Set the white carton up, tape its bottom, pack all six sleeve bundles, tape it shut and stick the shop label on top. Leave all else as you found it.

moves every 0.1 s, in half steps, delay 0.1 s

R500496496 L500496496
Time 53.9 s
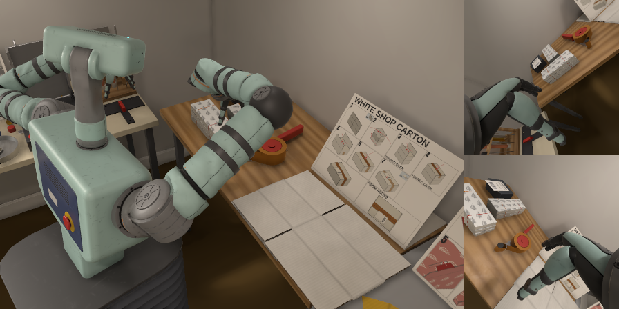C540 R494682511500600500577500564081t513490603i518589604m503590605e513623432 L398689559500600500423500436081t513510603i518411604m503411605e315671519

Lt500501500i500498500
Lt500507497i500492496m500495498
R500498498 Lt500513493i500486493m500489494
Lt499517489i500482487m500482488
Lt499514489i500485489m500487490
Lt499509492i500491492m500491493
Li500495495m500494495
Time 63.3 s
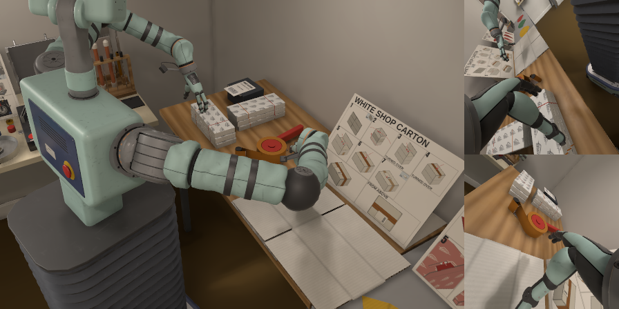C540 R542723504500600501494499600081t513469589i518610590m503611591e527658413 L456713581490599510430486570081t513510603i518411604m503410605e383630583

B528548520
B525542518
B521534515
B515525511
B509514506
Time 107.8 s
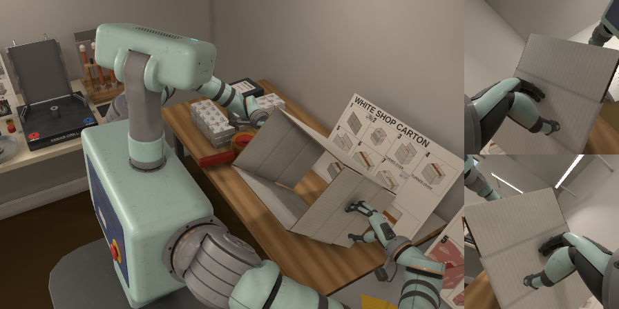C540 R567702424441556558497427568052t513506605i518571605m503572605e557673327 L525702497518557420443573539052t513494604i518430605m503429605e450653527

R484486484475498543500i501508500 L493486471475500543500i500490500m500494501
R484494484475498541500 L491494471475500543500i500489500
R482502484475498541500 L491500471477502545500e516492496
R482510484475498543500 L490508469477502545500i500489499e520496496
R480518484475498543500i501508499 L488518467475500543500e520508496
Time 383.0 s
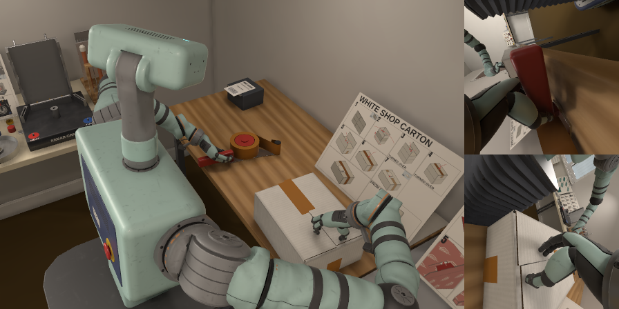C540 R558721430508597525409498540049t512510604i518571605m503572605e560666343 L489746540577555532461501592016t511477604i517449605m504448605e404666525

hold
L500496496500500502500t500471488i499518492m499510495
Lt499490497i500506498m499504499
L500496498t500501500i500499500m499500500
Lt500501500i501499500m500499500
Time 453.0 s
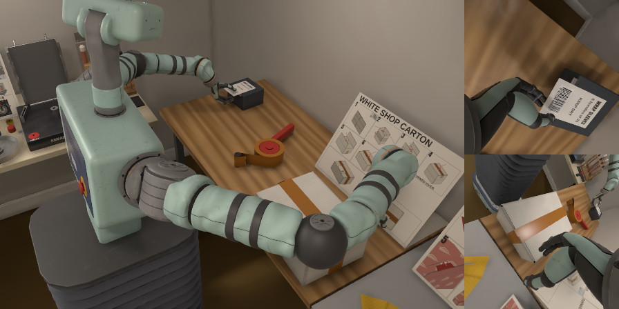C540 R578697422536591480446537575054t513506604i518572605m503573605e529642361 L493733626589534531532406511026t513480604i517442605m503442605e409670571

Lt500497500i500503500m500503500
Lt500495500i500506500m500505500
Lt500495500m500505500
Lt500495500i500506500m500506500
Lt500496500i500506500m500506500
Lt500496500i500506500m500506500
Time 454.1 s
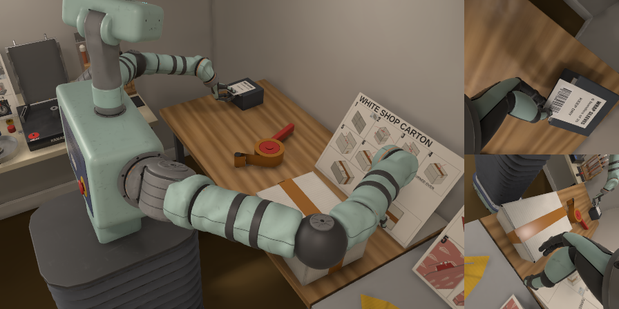C540 R578697423536591481446537575054t513506604i518572605m503573605e529642361 L493733626589534531532406511000t513469605i518457606m503457606e409670571

Lt500497499i500504499m500502499
Lt501491496i499507497m500504497
Lt502486493i499511495m500506496
Lt502484493i499511495
hold
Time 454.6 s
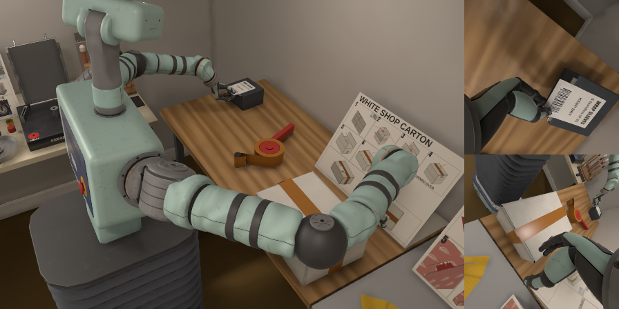C540 R578697423536591480446537575054t513506604i518572605m503573605e529642361 L493733626589534531532406511000t513467604i518459605m503459605e409670571

R498496502 L498484498
R499496506500498500500 L498470498
R497496506 L496454498
R497496506500498500500 L496436496
L493410495
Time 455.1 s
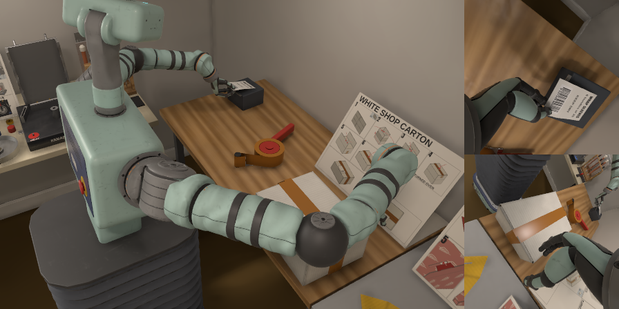C540 R578697424536591481445537575054t513506604i518572605m503573605e530642362 L493726627589534531532406511000t514467604i519459605m503459605e407666572

L493394489500502500500
L497394474500506500500
L505404457500512500500
L520430429500522500500
L535456403498530500500
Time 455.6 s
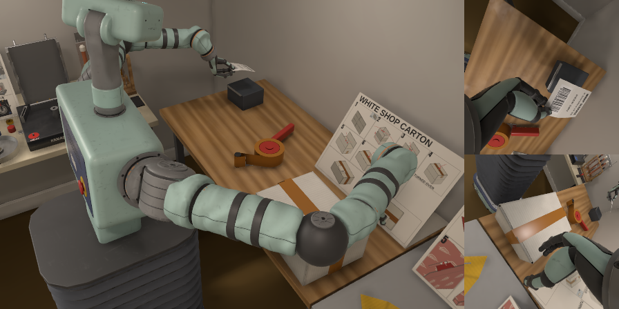C540 R578697424536591481445537575054t513506604i518572605m503573605e530642363 L494699616591534523533406508000t514467604i519459605m503459605e398650574

L542468390498534498500
L543472386500534498500
L545474382500536500500
L545478382498536500500
L545484384498536500500
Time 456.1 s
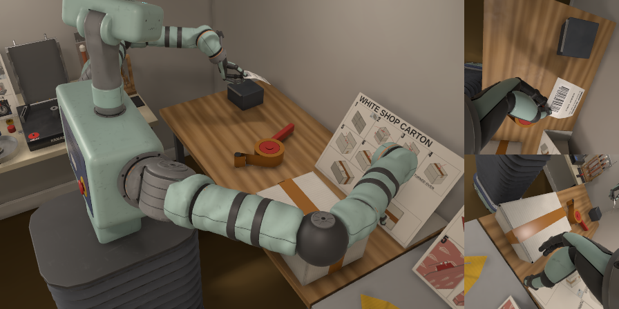C540 R578697424536591481445537575054t513506604i518572605m503573605e530642363 L506692585594534494534406497000t514467604i519459605m503459605e401648574

L545492384500538500500i497511495m501505498
L545496382500536500500
L545496382498536500500
L545496384498536498500
L545496384500536498500
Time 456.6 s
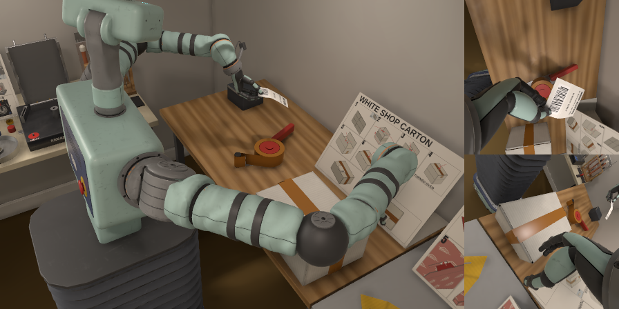C540 R578697424536591481445537575054t513506604i518572605m503573605e530642363 L519692552586534463531406486000t513467604i517459605m503459605e416652573

L543498384500534500500
L543498384500534500500
L545496386500536500500
L545496386500534500500
R498498500 L543496386500534498500
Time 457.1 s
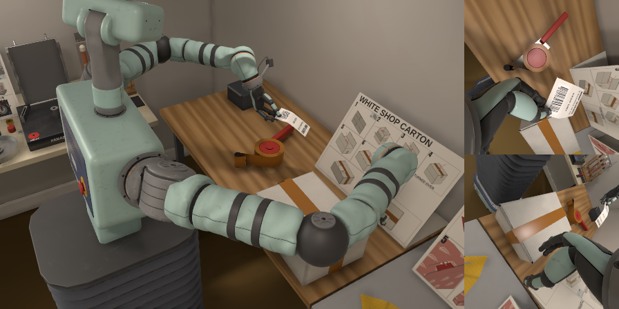C540 R578697424536591481445537575054t513506604i518572605m503573605e530642363 L531692519569535437526406476000t513467604i517459605m503459605e438655566

L545496384500534498500
L545500384500534500500
L545504386500534500500
L545508386500534498500
L545510386500532498500
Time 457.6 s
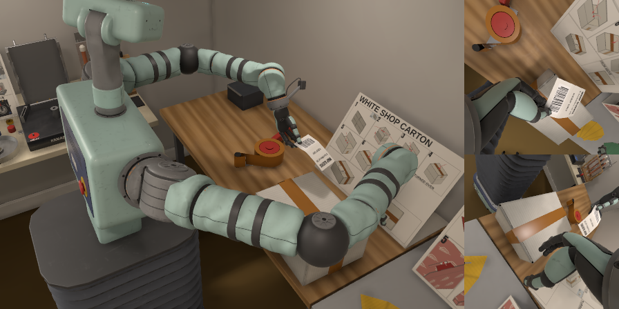C540 R578697424536591481445537575054t513506604i518572605m503573605e530642363 L544693486544535417516406469000t513467604i517459605m503459605e461656547

L545510386500532498500
L542508390500532498500
L534508411500526500500
L523506439500516500500
L509500471500508498500
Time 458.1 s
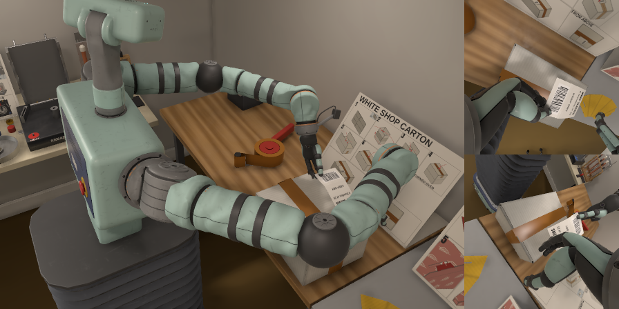C540 R579697424536591481445537575054t513506604i518572605m503573605e530642363 L553696460521535409509406466000t513467604i517459605m503459605e475655523

L499496494
hold
hold
hold
hold
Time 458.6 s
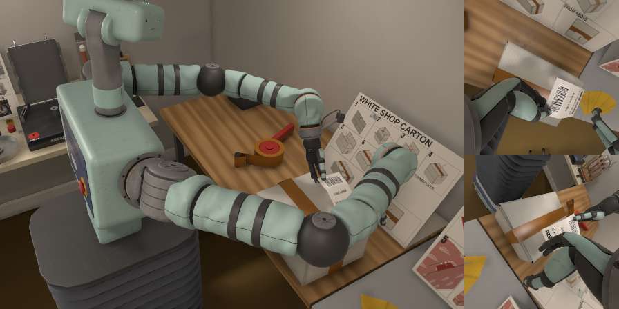C540 R578697424536591481445537575054t513506604i518572605m503573605e530642363 L554696458519534408507406466000t513467604i517459605m503459605e477655517

R495504505 L495514507
R489512513 L491534513
R487520524 L488542521504498502500
R483524530500498500500 L483544528506498503500
R478524537 L481540530509500505500
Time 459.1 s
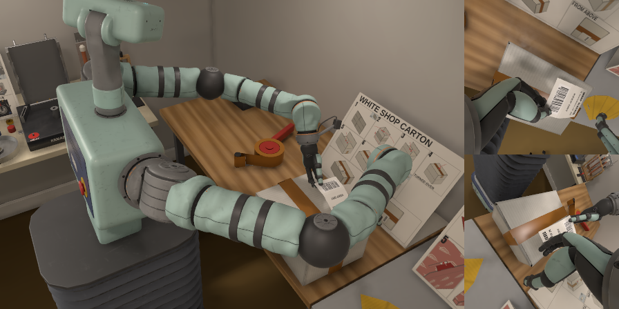C540 R576702429536591481444537574054t513506604i518572605m503573605e531645365 L552706462520537409508407464000t513467604i517459605m503459605e476659520

R477524541 L481534528511500505500
R472528550 L483530526511500505500
R468532556 L485524524511500505500
R470536552 L488516518508500503500
R475538543 L491508511504500504500
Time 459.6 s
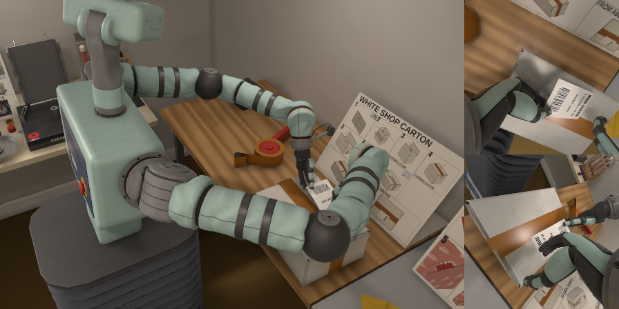C540 R569712442536591481444537574054t513506604i518572605m503573605e534651372 L549714469518546413512411456000t513467604i517459605m503459605e474661523

R483532526
R491522511 L496498500
R496514502
R498508500
R498506498
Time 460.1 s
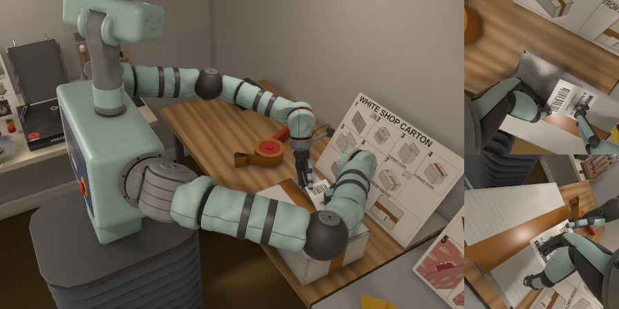C540 R567717446536592482444537574053t513506604i518571605m503573605e534655375 L549715469517547413513412455000t513467604i517459605m503459605e475661522

hold
hold
Ri501503501 Lt500492497i500505498m501502499
Lt501500500i500499500m500501500
Ri501504501 Lt500501500m500499500
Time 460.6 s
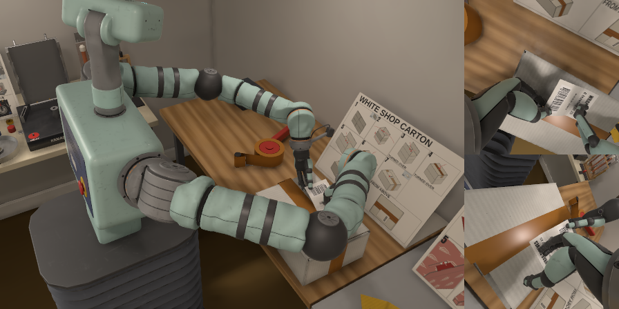C540 R567718446535592482444536575053t513506604i517571605m503573605e534655375 L549715469517547413513412455000t513468604i518458605m503459605e475661522

Lt500502500i500498500m499498500
Lt500502500i500498500m500497500
Ri501505500 Lt500503500i500498500m500497500
Lt499508500i500489499m500488500
R500506498 Li500486499
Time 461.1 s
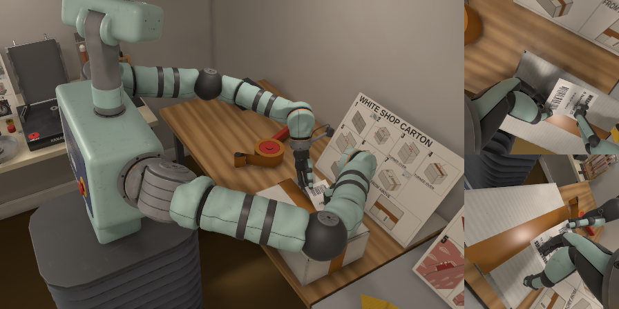C540 R567717446535592482444536575053t513506604i517571606m503573605e534655375 L549715469517547413513412455006t513472604i517453606m503454605e475661522

Lt499505500i500487498m500491500
Ri501506500 Li500491498
Li500496499
Ri501506500
Li500501501
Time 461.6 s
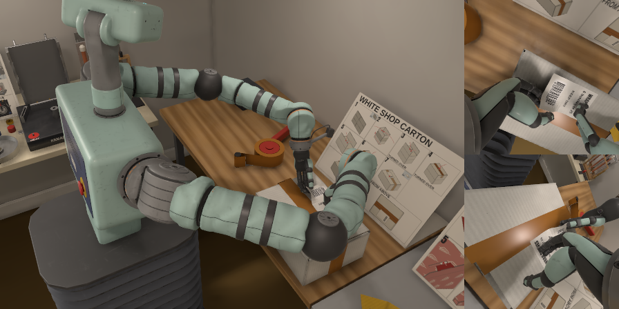C540 R567717446535592482444536575054t513506604i518571606m503573605e534655375 L549715469517546413513412455022t512477604i517439604m503445605e475661522

R500506498i501507500 Li500502501
Li500503501
Li500503501
L496498502i500503501
Ri501508499 L495498505i500503500
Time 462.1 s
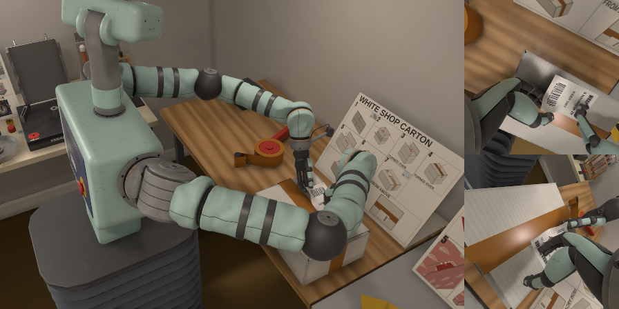C540 R567717446535592482444536575054t513506604i518571606m503573605e534655375 L549715469517547413513412455021t512477604i517442605m503445605e475661522

L493498509
L493500513i500503500
L490498519
Ri501507500 L485496526
R498504498 L480490535500500500500
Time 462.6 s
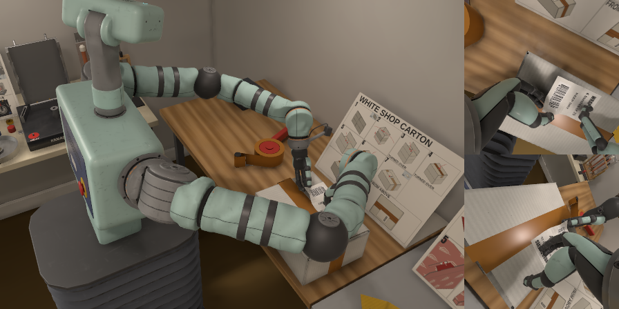C540 R567717446535592483444536575056t513506604i517576605m503573605e534655375 L547716472517546413513411455019t512477604i518445606m503445605e473661526

R498500498 L477476545i500501499
R498494500i502498501 L472460556
R493484511i501497501 L467444562i500500499
R485482524i500495501 L464442567i500499500
R476490537i499495500 L456450574
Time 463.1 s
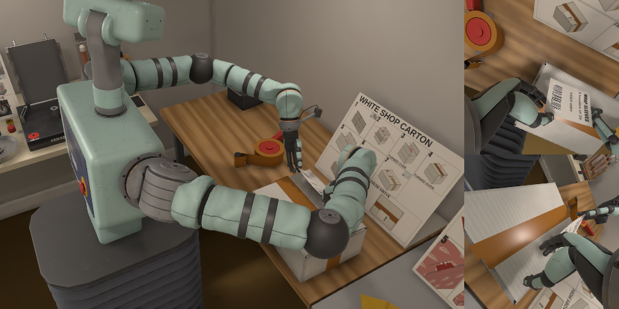C540 R566715449536592482444537574056t513506604i519577606m503573605e535654377 L540705487518547413513412455019t512477604i518446605m503445605e466655542

R476502537i499496500 L463464563i500499500
R485514524 L478480537i500499500
R493516509 L490492515
R498510500
R500504498
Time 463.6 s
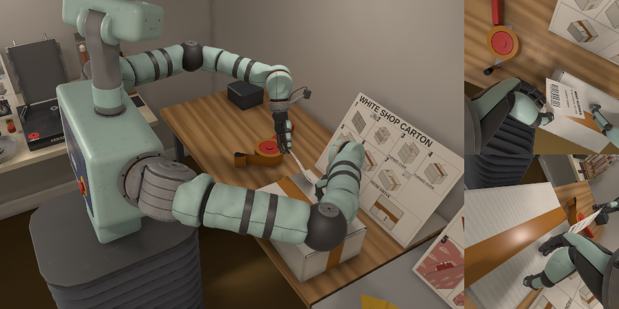C540 R563718455536592482444537574054t513506604i518572605m503573605e535656381 L535701496517546413513412455019t512477604i518445605m503445605e460652549

R502498498
R498490502
R491480513
R483482526 L496496500
R476492539
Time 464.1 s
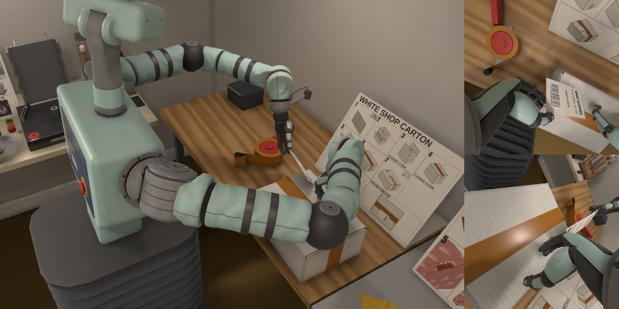C540 R562715457536592481444537574054t513506604i518573605m503573605e536655381 L535701496517547413513412455019t512477604i518445605m503445605e460652549

R478504537
R486516522
R495516507
R498508500
hold
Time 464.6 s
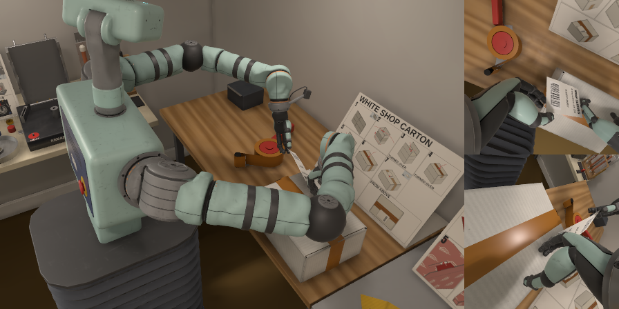C540 R559718463536592481444537574054t513506604i517571605m503573605e536657387 L535701496517546413513412455019t512477604i518445605m503445605e460652549

hold
Ri501503500
hold
Ri501504500
hold
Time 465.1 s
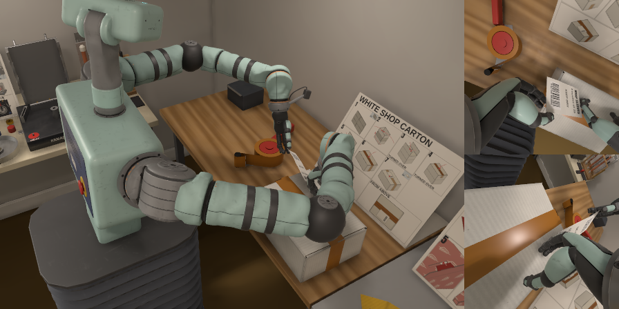C540 R559718463535592482444536574053t513506604i518570605m503573605e536657387 L535701496517546413513412455019t512477604i518445605m503445605e460652549

Ri501505500
L498494500500500498500
R498500498 L498486500502500496500
R498494500i501505500 L498478498503500492500
R496484500i501506500 L496468496503500488500
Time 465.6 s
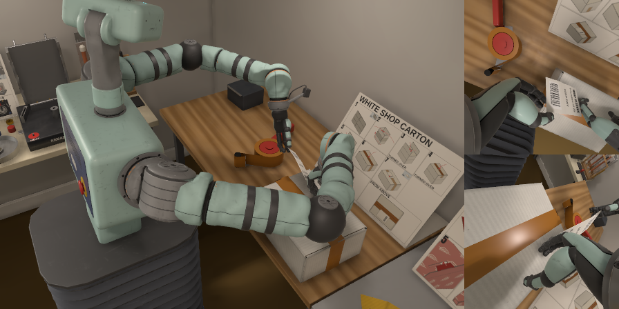C540 R559717463536592482444537574054t513506604i518572605m503573605e536657387 L535698496519547414510412454019t512477604i518445605m503445605e459651550

R498474496 L495460495502500484500
R503464488i499499500 L497454490504502479500
R509456473i499497500 L500456482505502477500
R517452458 L503462475507502475500
R527454442500502500500i500498500 L508468467507502473500i500500501e502502498
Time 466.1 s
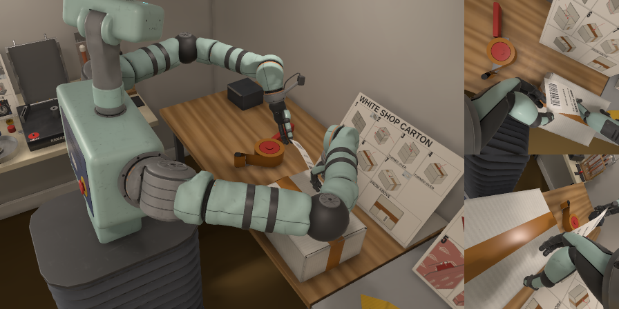C540 R561708458536591481444537574055t513506604i518574605m503573605e536651382 L535688493527546416492414450019t512477604i518445605m503445605e456646554

R534458430 L513474460505502473500
R537464421 L515482456505502475500
R539468419 L516488452503502477500
R537474423 L517494456502502480500
R533480434 L514496462502502484500i499500499
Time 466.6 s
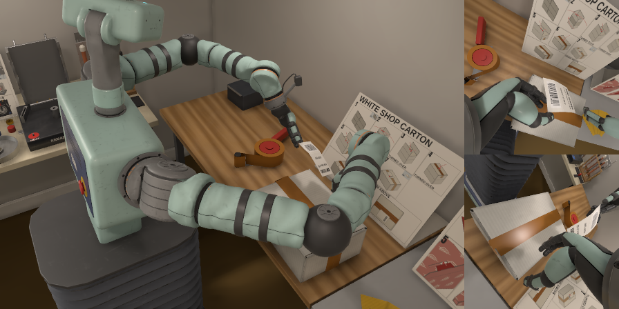C540 R572699437536592482445537575055t513506604i518573605m503573605e532645368 L541684480535543417472420447020t512477604i518445606m503445605e460648550

R522486449 L509498473503500488500
R516490464 L506498481501500492500
R508492479 L503498490502500496500
Li501500500
L496496500500500498500
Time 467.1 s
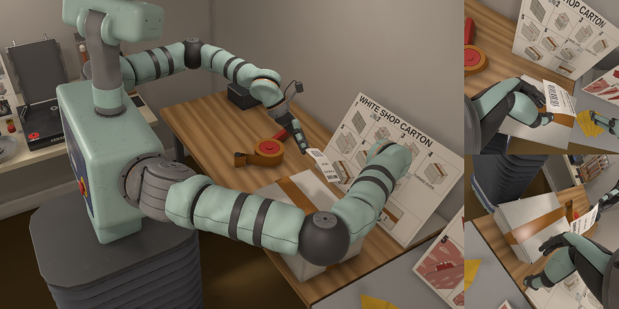C540 R576697428536592481445537575055t513506604i518573605m503573605e530643364 L543684476538542418467423445020t512477604i517445605m503445605e462648547

hold
hold
hold
hold
R496496502 L496498502
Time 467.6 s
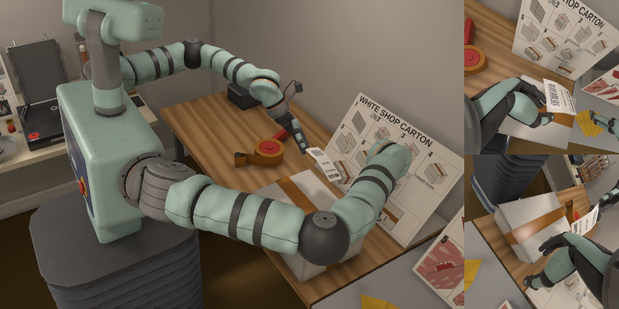C540 R576697428536591481445537575055t513506604i518573605m503573605e530643364 L543684476538542417466423446019t512477604i518445605m503445605e462648547

hold
hold
hold
L498502498502504496500
L500510496505508491500
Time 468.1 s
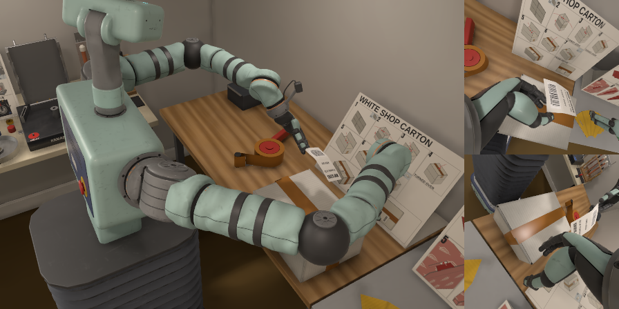C540 R576697428536591481445537575055t513506604i518573605m503573605e530643364 L543684476538542417465424446019t512477604i518445605m503445605e462649547

L503520492508514485500
L505528489510518481500
L505534487512520479500
R496498500 L506536485513522476500
R496500502 L506538485513522476500
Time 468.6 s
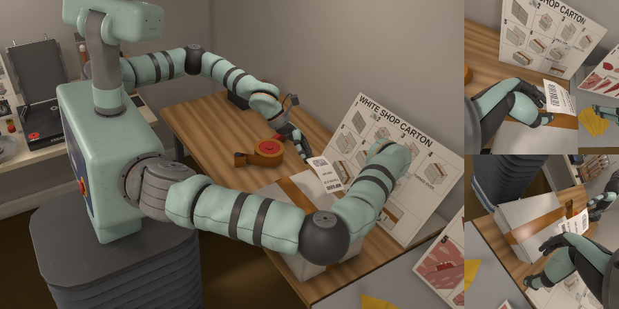C540 R576697428536591481445537575055t513506604i518573605m503573605e530643364 L545692473532544416445436446019t512477604i518445605m503445605e462653546

R496502502 L505540487512520479500
R495506507 L503542490510514485500
R491510511 L501542494507508491500
R488514518 L500542498504504498500
R485518524 L498542500504500500500
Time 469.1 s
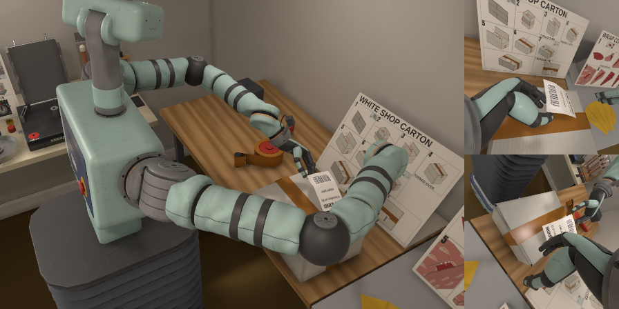C540 R575701430536591481445537575055t513506604i518573605m503573605e531645365 L547706470525548416430450450019t512477604i518445605m503445605e463662543

R482522532 L496538502
R476524539 L495530505502500500500
R475524543 L493526507
R477526543 L495520505
R476526539 L496512502
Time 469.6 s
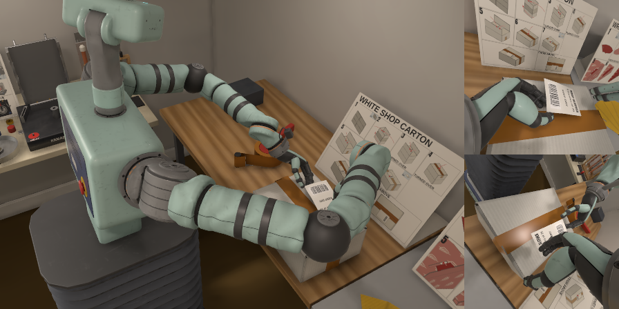C540 R570708441536591481445537575055t513506604i518573605m503573605e533650371 L546715471526549417430450449019t512477604i518445605m503445605e462668542

R480522535 L496506502i499500500
R485516524 Li499500501
R489510513 L496498500
R493504507
hold
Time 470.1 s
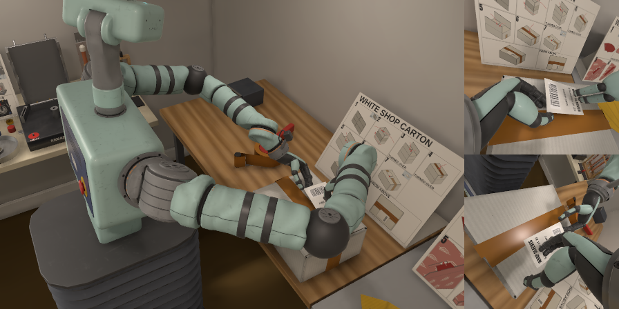C540 R567713447536591481445537575055t513506604i518573605m503573605e534653375 L546716471526549417430450449020t512477604i517445606m503445605e462668542

hold
Li501500499
R498498500
R498504500 Li501500499
R498512498500498500500
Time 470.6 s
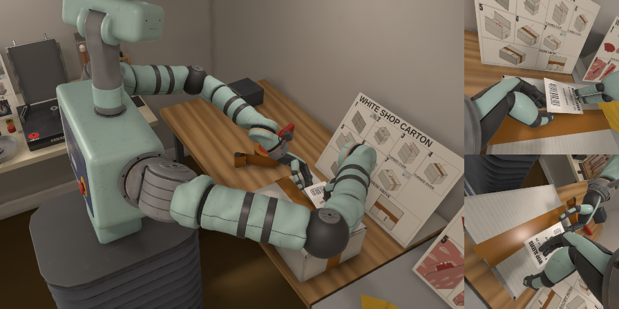C540 R567714447536591481445537575055t513506604i518573605m503573605e534653375 L546716471526549417430450449019t512477604i518445605m503445605e462668542

R500516498
R500518498500498498500
R498516498 L498496498
R496508500
R498508498498500500500 L498498500
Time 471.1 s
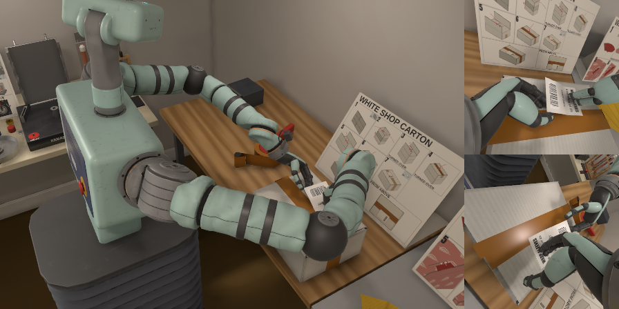C540 R567718447537591482444537574053t513506604i517570605m503573605e534655375 L546716471526549417430450449020t512477604i518445605m503445605e462668542

hold
R502504498i501504501
R500498498 Li499501500
R498490500i501505501
R495482507
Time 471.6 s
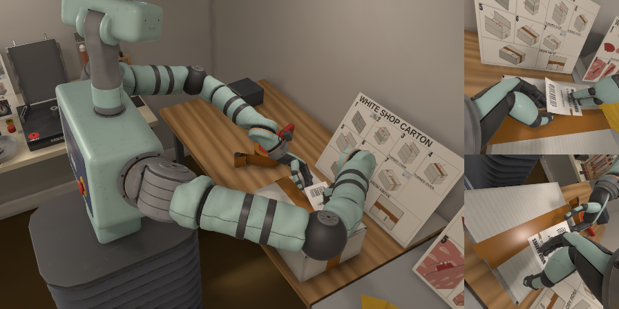C540 R567717446536592482444537574054t513506604i518572606m503573605e534655375 L546716471526549417430450449019t512477604i517445605m503445605e462668542

R485480524 L498496498
R476486537i500499499 Li500499501
R480496535i500498499 L498496498
R486504522 L500498496
R491512511 L499498494i501499500
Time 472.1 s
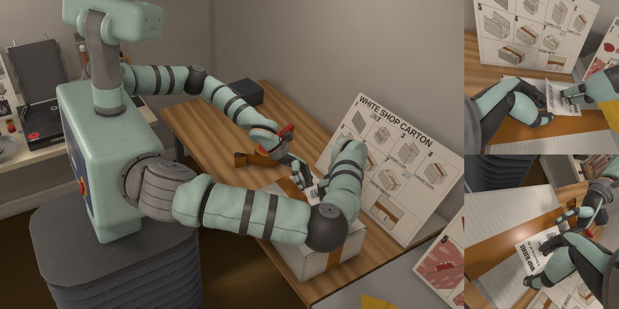C540 R563716454536591481444538574054t513506604i518573605m503573605e535655380 L546716470526549417430450449019t512477604i517446606m503445605e463668541

R496514502 L499498494
R498510500 L500498496
R498508500
R500508498
hold
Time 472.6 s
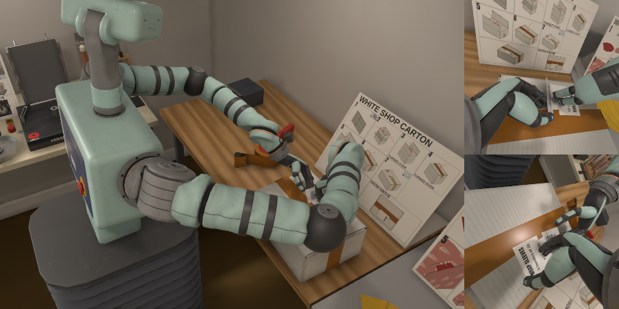C540 R563718454536591482444537574053t513506604i517570605m503573605e535657381 L546716469526549417430450449020t512477604i518445606m503445605e463669540

Ri500503501
Ri501504501 L500498498
hold
Ri501505501
Ri501506501 Li500500499
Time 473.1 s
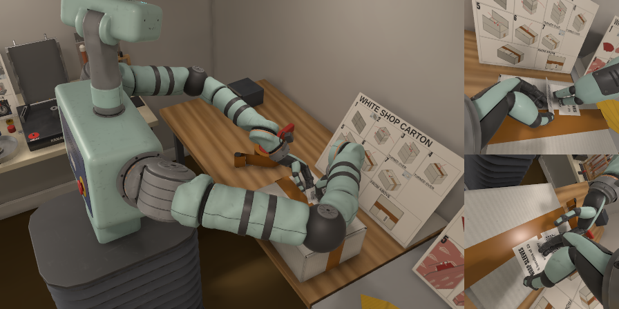C540 R563718454536592482443536574053t513506604i517570605m503573605e535657381 L546716469526549417430450449020t512477604i518445606m503445605e463669540

hold
Ri501507500
Li499500500
Ri501507499
Ri501508499 L502498500
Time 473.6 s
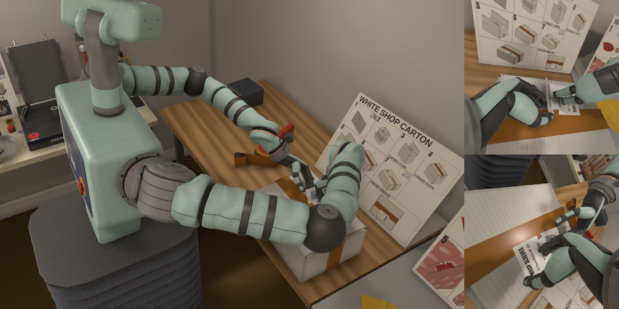C540 R563717454536592482443536574053t513506604i517570606m503573605e535657381 L547716469526549417430450449020t512477604i517444605m503445605e463669540

hold
R500508498i501508500 Li500500501
hold
Ri501509500
L498498500
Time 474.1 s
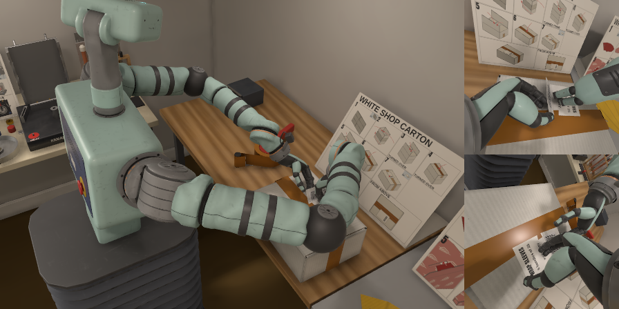C540 R563718454536592482444536574053t513506604i517571605m503573605e535657381 L547716469526549417430450449019t512477604i517446605m503445605e463669540

Ri502510499 L496498504i501499500
L495498509i501499500
Ri502510499 L493496511
Ri502510500 L491496511
Ri502511500 L493498511
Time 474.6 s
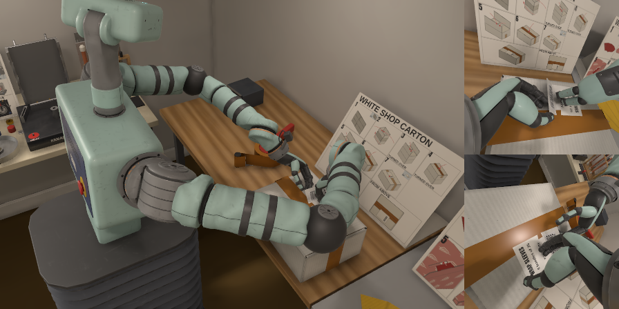C540 R563718454536592482444536574054t513506604i518571605m503573605e535657380 L546716471526549417430450449020t512477604i518445606m503445605e462669542

L493498511
L493496511
L495496509
Ri502512499 L495498509
L493496511
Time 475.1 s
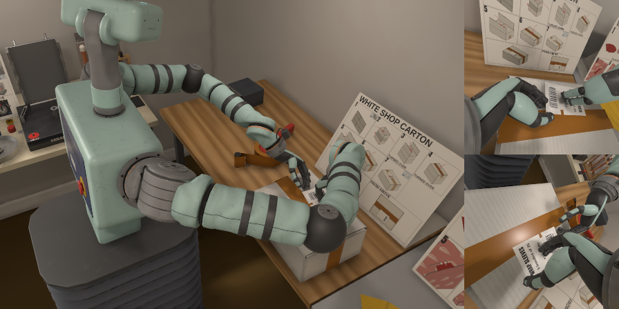C540 R563717454536592482444536574054t513506604i518571605m503573605e535657380 L544716474526549417430450449020t512477604i518445606m503445605e460668544

L491494513
L492494515
Ri501513499 L492494517
L492494515
L491494511
